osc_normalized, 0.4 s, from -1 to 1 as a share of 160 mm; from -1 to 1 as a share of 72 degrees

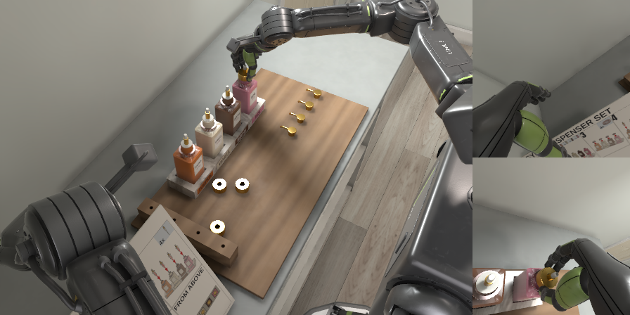R 595 -325 163, 0 2 -100, 87 -49 -1, 28, tips 16 26 124, 24 69 125, 5 69 124, -10 43 56, -22 41 51. L 466 355 411, 0 0 -100, -100 0 0, 96, tips 15 12 123, 21 -106 124, 4 -106 125, -13 -107 122, -28 -104 102. Base. Camera 158 455 920, 32 -54 -78, -86 -51 -1

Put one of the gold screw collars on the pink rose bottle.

[0.005, -0.003, -0.001, -0.007, 0.004, -0.594, 0.73, 0.000, 0.000, 0.000, 0.000, 0.000, 0.000, 0.000, 0.000, 0.000, 0.000, 0.000, 0.000, 0.000, 0.000, 0.000, 0.001, 0.006, -0.002, 0.000, 0.000, 0.000, -1.00, 0.000, 0.000, 0.000, 0.000, 0.000, 0.000, 0.000, 0.000, 0.000, 0.000, 0.000, 0.000, 0.000, 0.000, 0.000, 0.000, 0.000, 0.000]
